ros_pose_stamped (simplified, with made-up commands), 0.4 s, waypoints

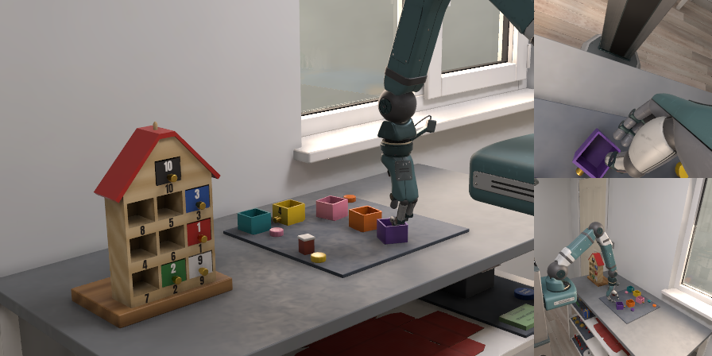R 484 -8 85, 55 -27 -79, -71 36 -61, 19, tips 15 29 125, 21 64 125, 4 64 125. Base. Camera -755 1270 638, 77 -58 -26, -61 -79 -3
pose: {position: {x: 0.4841, y: -0.0077, z: 0.0850}, orientation: {x: -0.498, y: 0.806, z: -0.272, w: 0.171}}
gripper: {position: 0.0195}
thumb: {thumb_x: 0.0151, thumb_y: 0.0293, thumb_z: 0.1247}
index: {index_x: 0.0210, index_y: 0.0635, index_z: 0.1254}
middle: {middle_x: 0.0043, middle_y: 0.0639, middle_z: 0.1253}
base: {forward: 0.0000, left: 0.0000, turn_left: 0.000}

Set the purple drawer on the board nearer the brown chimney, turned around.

pose: {position: {x: 0.4844, y: -0.0125, z: 0.0798}, orientation: {x: -0.498, y: 0.805, z: -0.273, w: 0.169}}
gripper: {position: 0.0194}
thumb: {thumb_x: 0.0149, thumb_y: 0.0287, thumb_z: 0.1248}
index: {index_x: 0.0210, index_y: 0.0636, index_z: 0.1255}
middle: {middle_x: 0.0043, middle_y: 0.0641, middle_z: 0.1253}
